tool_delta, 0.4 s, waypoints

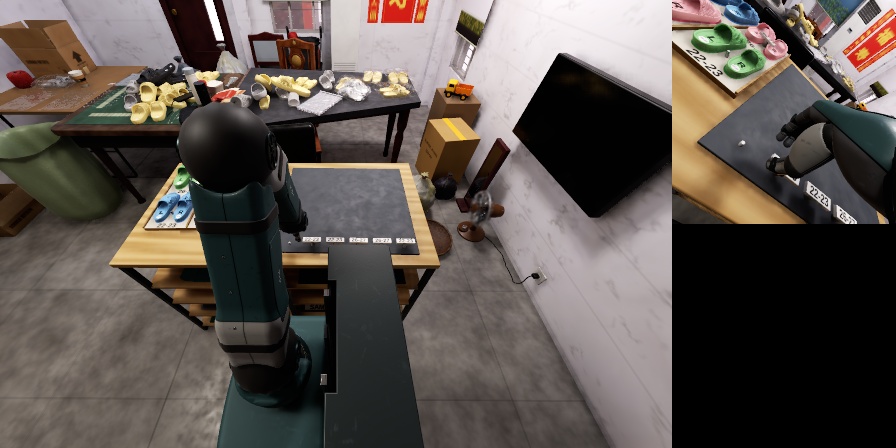R -130 673 522, 0 100 0, 1 0 100, 29, tips 15 25 125, 21 69 126, 4 69 125. Base. Head -90 50. Camera 746, 0 77 64, 100 0 0

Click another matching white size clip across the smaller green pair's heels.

R501500500500500500500t500500500i500500500m500500500 B459500502 E500500
